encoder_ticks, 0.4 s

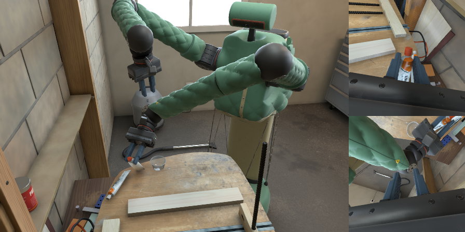R joints 130 30 -114 94 130 -95 160, 737 -99 340, -18 -7 -98, 96 -25 -16, 28. L joints 117 8 -127 101 50 -76 122, 880 -70 117, 85 23 -48, 26 -96 0, 26. Torso joints 596. Camera 1382 533 771, -67 -53 -52, -62 79 -1
3523,2384,750,3117,3522,967,3869,28,3381,2135,604,3198,2611,1183,3435,26,596

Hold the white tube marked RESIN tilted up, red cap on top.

3453,2341,731,3052,3470,1004,3833,28,3369,2100,583,3254,2454,1020,3532,18,595
